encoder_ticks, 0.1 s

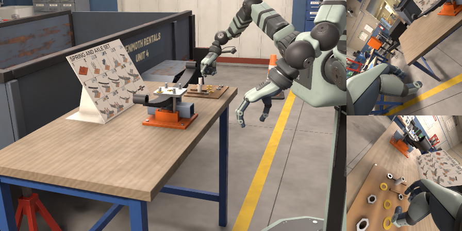R joints 152 50 -67 79 -63 -37 -62, 330 -581 870, 1 1 -100, 86 51 2, 22, tips 13 15 91, 13 63 92, 5 37 62, -8 33 55. L joints 167 10 -44 116 -36 -22 -37, 433 379 998, 0 0 -100, -97 25 0, 40, tips 37 -22 103, 17 -75 105, 6 -75 107, -11 -74 102. Torso joints 634. Base. Camera 791 1357 1388, -13 -93 -34, -99 15 -3
3780,2619,1290,2948,1326,1623,1345,22,13,15,91,13,63,92,5,37,62,-8,33,55,3954,2160,1547,3371,1637,1797,1623,40,37,-22,103,17,-75,105,6,-75,107,-11,-74,102,634,0,0,2048

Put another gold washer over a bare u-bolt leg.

3734,2645,1318,2951,1343,1657,1309,23,13,15,91,14,63,91,5,37,62,-8,34,54,3954,2160,1546,3372,1637,1797,1622,40,37,-22,103,16,-74,105,6,-74,107,-11,-75,103,634,0,0,2048
